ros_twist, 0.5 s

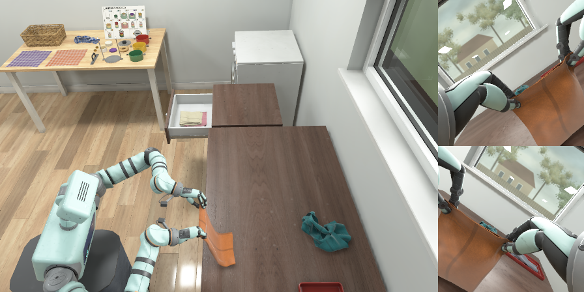R 636 -75 1067, 49 25 -83, 86 -3 50, 0, tips 14 34 105, 20 44 106, 3 41 105. L 640 59 1066, 48 -27 -84, -86 3 -50, 0, tips 11 -30 105, 14 -41 105, 4 -41 106. Base. Camera 706 -715 2169, 1 72 -70, 100 -5 -3

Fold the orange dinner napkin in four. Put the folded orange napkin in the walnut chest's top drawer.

right_twist: {linear: {x: 0.026, y: 0.013, z: 0.125}, angular: {x: 0.01, y: 0.26, z: 0.04}}
right_gripper: {position: 0.000}
right_thumb: {thumb_x: 0.000, thumb_y: 0.000, thumb_z: 0.000}
right_index: {index_x: 0.000, index_y: 0.000, index_z: 0.000}
right_middle: {middle_x: 0.000, middle_y: 0.000, middle_z: 0.000}
left_twist: {linear: {x: 0.021, y: 0.014, z: 0.125}, angular: {x: 0.01, y: 0.25, z: 0.05}}
left_gripper: {position: 0.001}
left_thumb: {thumb_x: 0.000, thumb_y: 0.000, thumb_z: 0.000}
left_index: {index_x: 0.000, index_y: 0.000, index_z: 0.000}
left_middle: {middle_x: 0.000, middle_y: 0.000, middle_z: 0.000}
cmd_vel: {linear: {x: 0.000, y: 0.000}, angular: {z: 0.000}}
